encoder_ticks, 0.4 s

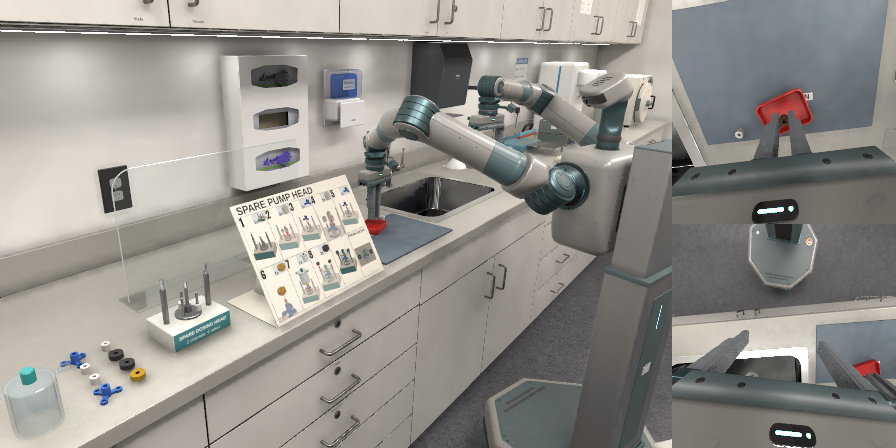R joints 116 6 -79 101 -62 98 -81, 435 79 235, 0 0 -100, 0 100 0, 128. L joints -42 131 28 97 119 -67 39, 590 443 63, 0 0 -100, -24 97 0, 16. Torso joints 636. Base. Camera -673 1489 615, 77 -54 -34, -57 -82 0
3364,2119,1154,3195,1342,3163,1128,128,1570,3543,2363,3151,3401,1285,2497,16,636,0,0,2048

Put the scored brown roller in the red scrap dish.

3364,2119,1154,3195,1342,3163,1128,128,1539,3540,2356,3160,3381,1323,2507,9,636,0,0,2048
